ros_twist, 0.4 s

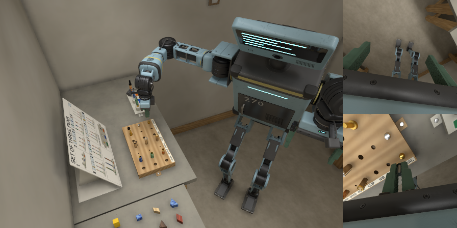R 344 -533 105, 0 0 -100, -85 -53 0, 8. L 484 193 412, 0 0 -100, 0 -100 0, 110. Base. Camera 1069 91 988, -61 -40 -68, -53 85 -2

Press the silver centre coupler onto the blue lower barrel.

right_twist: {linear: {x: -0.109, y: -0.172, z: 0.090}, angular: {x: 0.00, y: 0.00, z: 0.00}}
right_gripper: {position: 0.000}
left_twist: {linear: {x: 0.000, y: 0.000, z: 0.000}, angular: {x: 0.00, y: 0.00, z: 0.00}}
left_gripper: {position: 0.110}
cmd_vel: {linear: {x: 0.000, y: 0.000}, angular: {z: 0.000}}
